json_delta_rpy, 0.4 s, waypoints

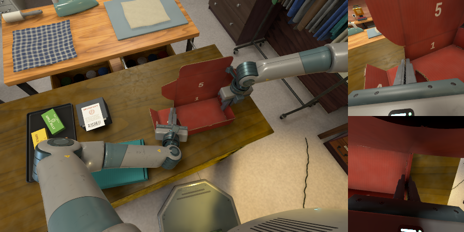R 545 -156 30, 1 -1 -100, 7 -100 1, 8. L 569 100 38, 88 -25 -40, -27 -96 1, 2. Base. Camera 214 212 781, 40 -14 -91, -21 -98 5

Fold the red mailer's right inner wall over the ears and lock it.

{"right": {"position": {"x": -0.6, "y": 1.6, "z": -12.8}, "rotation": {"roll": 0.4, "pitch": 0.0, "yaw": 0.0}}, "left": {"position": {"x": -0.4, "y": -1.7, "z": 0.1}, "rotation": {"roll": 0.3, "pitch": 0.1, "yaw": 0.4}, "grip": 0.00}, "base": {"forward": 0.3, "left": 0.2, "turn_left": 0.0}}
